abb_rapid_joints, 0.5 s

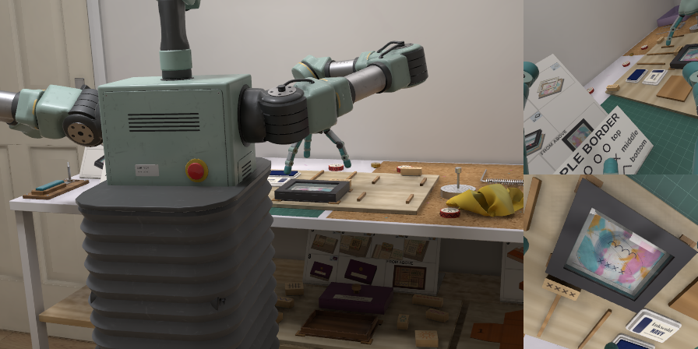R joints 105 42 -102 112 -115 100 135, 471 -192 898, 5 -1 -100, 12 99 0, 142, tips 0 -89 142, 79 47 141, -80 47 141. L joints 30 103 -48 124 22 32 142, 434 317 1028, 65 -75 -10, -74 -66 11, 142, tips 0 82 147, 71 -41 147, -71 -41 147. Torso joints 268. Base. Camera -1411 -550 1313, 94 25 -22, 25 -97 -5
T_ROB_R: MoveAbsJ [104.5,41.8,-102.0,111.8,-114.8,99.9,135.1], vmax, fine, tool0;
T_ROB_R: g_MoveTo 142.1;
T_ROB_R: Set_thumb [0.0,-88.6,142.0];
T_ROB_R: Set_index [79.0,46.8,141.4];
T_ROB_R: Set_middle [-80.2,47.0,140.6];
T_ROB_L: MoveAbsJ [29.8,102.6,-48.2,123.5,21.9,31.6,142.4], vmax, fine, tool0;
T_ROB_L: g_MoveTo 142.1;
T_ROB_L: Set_thumb [0.0,82.0,146.6];
T_ROB_L: Set_index [71.1,-41.1,146.5];
T_ROB_L: Set_middle [-71.1,-41.0,146.5];
Set_torso [267.7];
Set_base [0.0,0.0,0.0];

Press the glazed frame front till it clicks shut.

T_ROB_R: MoveAbsJ [115.3,52.2,-102.7,127.9,-126.4,99.9,141.9], vmax, fine, tool0;
T_ROB_R: Set_thumb [0.0,-93.5,139.8];
T_ROB_R: Set_index [81.2,46.9,139.4];
T_ROB_R: Set_middle [-81.5,46.8,139.5];
T_ROB_L: MoveAbsJ [29.6,102.6,-47.8,123.5,21.7,31.6,142.8], vmax, fine, tool0;
Set_torso [266.5];
Set_base [-0.1,0.1,0.0];
